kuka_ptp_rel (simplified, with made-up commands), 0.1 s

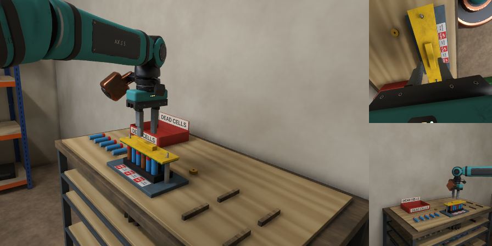R joints 8 -10 105 0 85 -61, 545 -69 148, 0 0 -100, -79 61 0, 37. Base. Camera -169 -297 377, 95 16 -26, 18 -98 5

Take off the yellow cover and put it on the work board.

PTP_REL {A1 0.07, A2 -0.06, A3 0.06, A4 0.07, A5 -0.08, A6 -0.11}
